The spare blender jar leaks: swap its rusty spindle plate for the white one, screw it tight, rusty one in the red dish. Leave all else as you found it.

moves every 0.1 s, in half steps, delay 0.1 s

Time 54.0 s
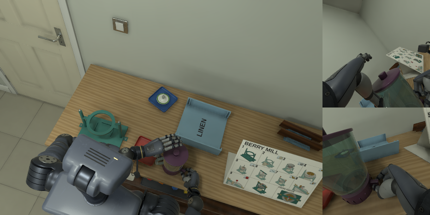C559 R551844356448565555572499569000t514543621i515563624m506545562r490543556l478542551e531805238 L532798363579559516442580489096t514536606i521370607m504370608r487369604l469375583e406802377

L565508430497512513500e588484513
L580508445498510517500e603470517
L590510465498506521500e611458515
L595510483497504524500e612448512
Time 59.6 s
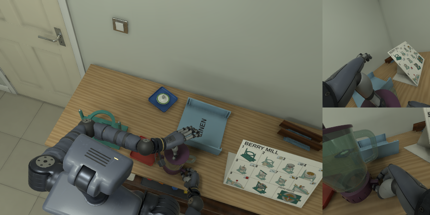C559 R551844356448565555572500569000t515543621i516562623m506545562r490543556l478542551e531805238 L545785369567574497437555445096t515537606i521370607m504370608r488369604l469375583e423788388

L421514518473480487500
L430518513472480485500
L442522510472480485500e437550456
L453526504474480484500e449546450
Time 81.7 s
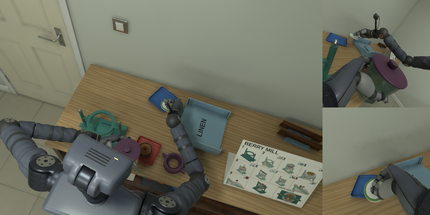C559 R533811439458571556579499561003t516534625i516558626m507545562r490543556l478542550e566794321 L475806369567531433429501429096t516510623i521390621m504391623r487394622l472396602e351764378

R520496391498490501500e560492402
R523496392500492500500e554482400
R523498392500492500500e552472397
R521500392500492500500e552460395
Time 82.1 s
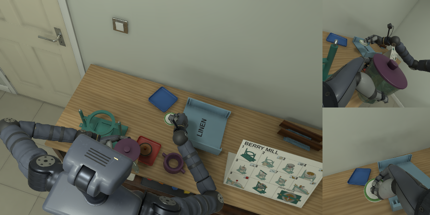C559 R537810416454571553575499566003t516534625i516558626m507545562r490543556l478542550e578791300 L475806369568531433429501429096t516510623i521390621m504391623r487394622l472396602e351764378

R520504391499490503500
R525506391499488503500
R526508392500486500500
R525512395500484500500
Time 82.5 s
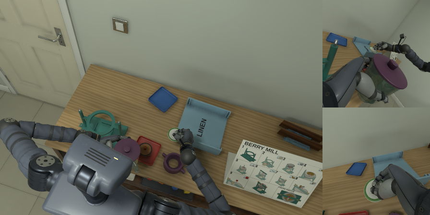C559 R542810392450571549570500571003t516534625i516558626m507545562r490543556l478542550e588776276 L475806369567531433429501429096t516510623i521390621m504391623r487394622l472396602e351764378

R523522400500482500500 Lt499449497
R514548427500486500500
R508570458498492501500
R504566482
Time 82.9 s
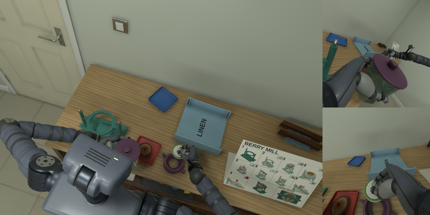C559 R546818374445571544562499578003t516534625i516558626m507545562r490543556l478542550e590763263 L474806369568531433429502429096t516510623i521390621m504391623r487394622l472396602e351764378

R504546494
R502524499
hold
hold
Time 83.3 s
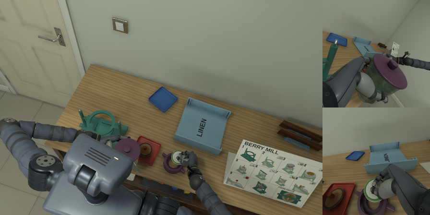C559 R546827372445571543561500579003t516534625i516558626m507545562r490543556l478542550e588767263 L475806369568531433429501429096t516510623i521390621m504391623r487394622l472396602e351764378

hold
R488502490e501498497
R477508481
R474514480
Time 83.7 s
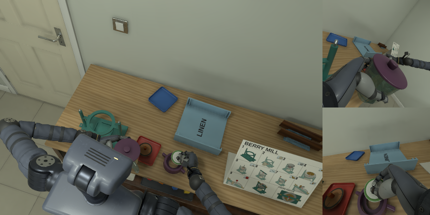C559 R544827371445571543561500579003t516534625i516558626m507545562r490543556l478542550e588767262 L475806369568531433429501429096t516510623i521390621m504391623r487394622l472396602e351764378

R477520482
R488524490
R496526497
R500526500 L500500500
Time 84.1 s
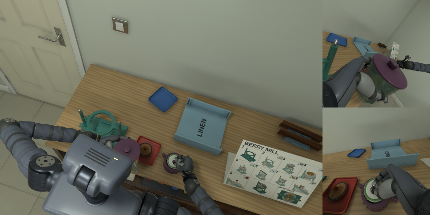C559 R541832368445571543562500579003t516534625i516558626m507545562r490543556l478542550e585772260 L474806369568531433429501429096t516510623i521390621m504391623r487394622l472396602e351764378

R500524500
R499522498
R499518498t501509497i501491497
Rt500503499i500497499
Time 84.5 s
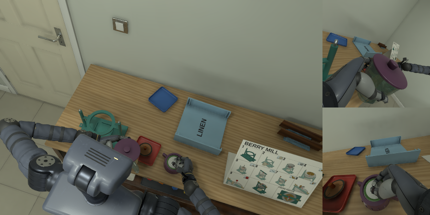C559 R541837368445571543561500579003t516533625i516558626m507545562r490543556l478542550e584776259 L475807369568531433429501429096t516510623i521390621m504391623r487394622l472396602e351764378

R500504500t500499500i500501500
Rt500498500i500502500
Rt500497500i500503500
Rt501496500i500504500
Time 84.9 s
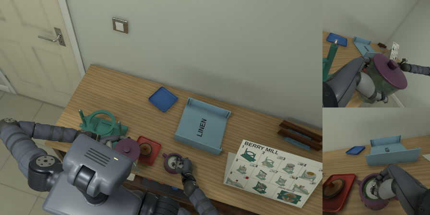C559 R541837368445572543561500579006t516531625i516560626m507545562r489543556l478542550e583776259 L474807369568531433429501429096t516510623i521390621m504391623r487394622l472396602e351764378

Rt500494500i499508500m500499505r500498505l501498504
Rt499495500m500499504l500499503
Rm500499507r501498509l501498505
Rt499499500m500500504r501499508
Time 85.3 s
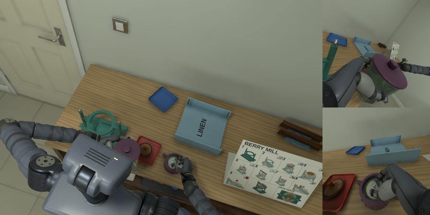C559 R541837368445572543562500579015t516525625i515568626m507544566r490541560l478540554e583776259 L474807369568531433429502429096t516510623i521390621m504391623r487394622l472396602e351764378

Rr500500509l500500502
Rm500500502l500500502
Rm500500502r500502505
R500502500m500500502r500501503l500500502
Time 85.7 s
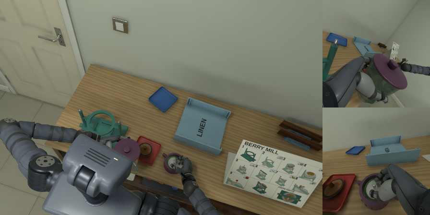C559 R541837368445572543562499579016t515525625i515569626m507543571r490540569l478540557e583776259 L474807369568531433429501429096t516510623i521390621m504391623r487394622l472396602e351764378

Rm500500502l500500502
Rm500500502
R500500500m500500502
R506488495
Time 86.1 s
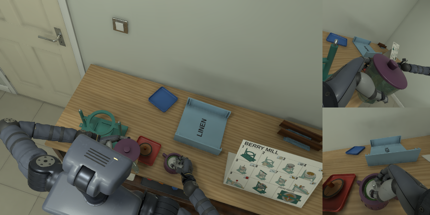C559 R541837368445572543562499579016t515525625i515569626m507543573r490540571l478539559e583776259 L474807369568531433429501429096t516510623i521390621m504391623r487394622l472396602e351764378

R512474489r500501500 L503498501
R521460485r500500495 L517498498500494500500
R527458479501500502500 L535500498500488500500t498449497m502518502
R535474468504502503500r500499497e516432483 L550500497499482498500
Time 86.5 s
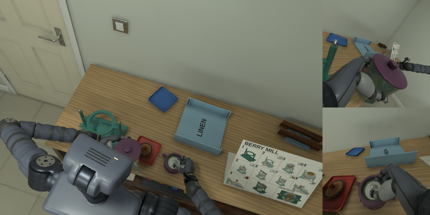C559 R544831366445571543562500579016t515525625i515569626m507543574r490541568l478539559e587765257 L477807369569531435431501427096t516510623i521390621m504391623r487394622l472396602e353768378

R539494462505504504500r500500499 L559500497499478498500
R544508459505506504500r500500499 L563500497500476500500e538586474
R552522453505512506500 L577498496502470499500e558600468
R556532447505518506500 L590498496502464499500e579616457
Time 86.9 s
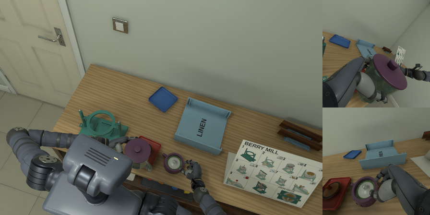C559 R553830358445568547564499576016t515525625i515569626m507543574r490540566l478539559e584760248 L491807369579531447444501417096t514510623i521390621m504391623r488394622l472396602e362787372

R547530456505518506500 L597498495500462500500
R531520473504512503500 L598498494500464500500
R515510490501506502500 L598500494499464498500
L597500497499462498500e628578421
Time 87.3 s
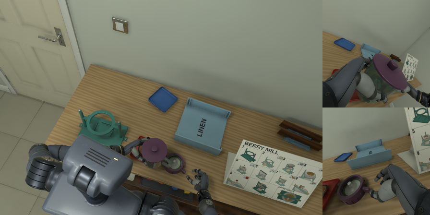C559 R562835350448565555572499569016t515525625i515569626m507543574r490540566l478539559e575766238 L512807369590531470468502405096t514510623i521390621m504391623r488394622l472396602e385810359

L595500496500464500500t501449497m500519502e629558422
L588498493502468499500e621540424
L566498493502476499500e592524439
L543498496500484500500e560510460
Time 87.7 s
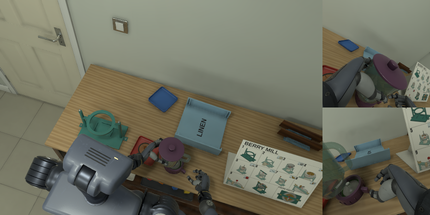C559 R562835350448565555573500569016t515525625i515569626m507543574r490540566l478539559e576766238 L531807369595530493492501400096t515510623i521390621m504391623r487394622l472396602e409819344

L520498499500492500500e531504482
Le511500495
hold
hold
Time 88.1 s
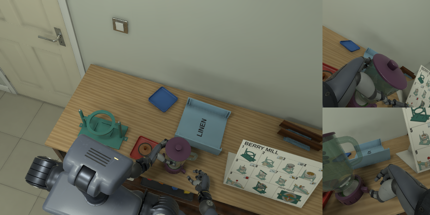C559 R562835350448565555573500569016t515525625i515569626m507543574r490540566l478539559e576766238 L535807369595531498498501400096t515510623i521390621m504391623r487394622l472396602e413820342

R491508505 L503510496
R482518514500502500500 L504520495
R478524518 L503522496
R474526520500502500500 L501520497
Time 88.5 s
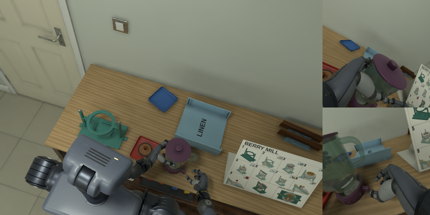C559 R560838352448565556573500568016t515525625i515569626m507543574r490540566l478539559e575770240 L536810368595531498498502400096t515510623i521390621m504391623r487394622l472396602e413820340

R476524519 L499520498
R480520517 L500518500e496500497
R482516514 L500518500e496500500
R484512513 L500516500e497502499
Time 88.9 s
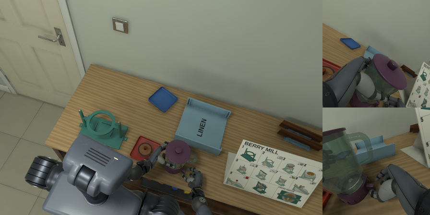C559 R555843356448565556574500568016t515525625i515569626m507543574r490540566l478539559e574777243 L536814368595531498498501400096t515510623i521390621m504391623r487394622l472396602e412820339

R490508507
R496502502 Lt502449497
hold
Rt500505500i500494500
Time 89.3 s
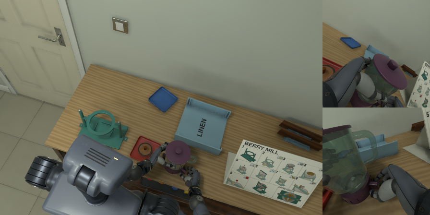C559 R553844358448565556574500568016t515525625i515569626m507543574r490540566l478539559e574778244 L536816368595531498498502400096t516510623i521390622m504391623r488394622l472396602e412821339

Rt500506500i500493500
Rt500506500i500493500
Rt500505500i501493500
Rt500505500i501493500
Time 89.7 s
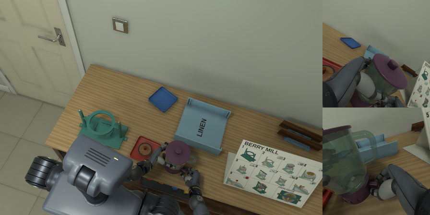C559 R553844358448565556574500568006t515531625i516560626m507543574r490540566l478539559e574778244 L536816368595531498498502400096t516510623i521390622m504391623r488394622l472396602e412821339

Rt500501500i501493500
Ri501493499
Rt501513496i502487495l501500500 L498502501
Rt504536484i506468482m500500498r500500497l501500498 L498502501
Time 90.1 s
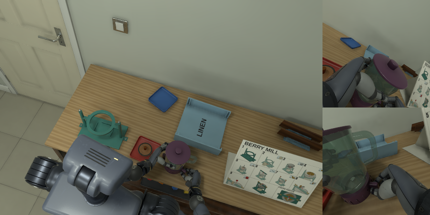C559 R554844357448565556574500568002t515532625i516555626m507543574r490540566l478540559e574778244 L536816368595531498497502400096t517510623i521390622m504391623r488394623l472396602e412821339

Rt508552467i511455464m500500497
Rt509554461i512452458m500500497r500500497l501500497
Rt510554461i513451457m500500497r500500497 L498502505499508498500
Rt509550464i513448456m500500497r500500497l500500498 L498502505499518498500
